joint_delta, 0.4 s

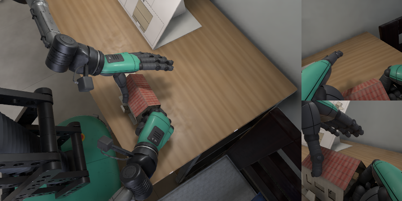R joints 4 40 -31 104 89 -30 -25, 403 -53 12, -4 64 -76, 82 46 34, 0, tips 21 44 81, 19 40 121, 6 43 74, -10 40 66, -22 39 60. L joints 32 33 -69 125 -9 -81 94, 400 -5 77, 23 -31 -92, -96 -21 -17, 96, tips 15 1 124, 27 -143 97, 4 -153 102, -17 -145 97, -38 -123 85. Torso joints 298. Base. Camera 362 -306 659, 9 41 -91, 96 -28 -3

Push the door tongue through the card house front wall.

R500496498489503498489500t500500500i499500500m500500500r500499500l500500500 L497499498489497509502500t500499500m500501501 B500500500
